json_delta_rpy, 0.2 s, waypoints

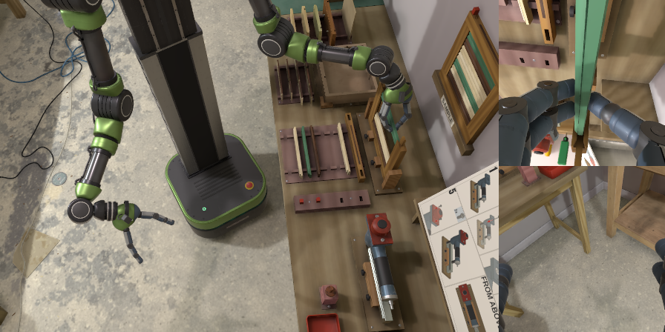R 516 -347 186, 74 37 -56, 41 -91 -6, 126, tips 0 -75 146, 12 74 147, -12 74 147. L 569 522 226, 44 -26 -86, 45 89 -4, 6, tips 0 12 145, 12 -11 147, -12 -11 147. Base. Camera 1074 -216 1395, -46 18 -87, 48 88 -7

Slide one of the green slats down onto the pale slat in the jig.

{"right": {"position": {"x": 0.2, "y": 0.0, "z": -0.1}, "rotation": {"roll": 0.0, "pitch": -0.1, "yaw": 0.0}}, "left": {"position": {"x": -0.3, "y": 0.6, "z": -50.0}, "rotation": {"roll": 0.1, "pitch": 0.0, "yaw": 0.1}, "grip": 0.00, "thumb": {"thumb_x": 0.0, "thumb_y": -19.2, "thumb_z": -9.8}, "index": {"index_x": 0.0, "index_y": 16.1, "index_z": -7.7}, "middle": {"middle_x": 0.0, "middle_y": 18.7, "middle_z": -8.8}}, "base": {"forward": 0.0, "left": -0.1, "turn_left": 0.0}}
